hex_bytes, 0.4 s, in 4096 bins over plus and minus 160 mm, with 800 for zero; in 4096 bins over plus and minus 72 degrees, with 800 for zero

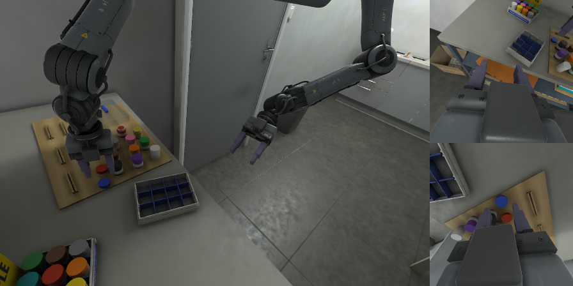R -261 455 381, 0 100 0, -92 0 -39, 48. L 144 398 445, -51 50 -70, -80 0 60, 60. Base. Camera 527, 9 63 77, 99 -14 0

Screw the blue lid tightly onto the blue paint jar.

8008008008008008007E26C9AB88D374592784F5C9800800800
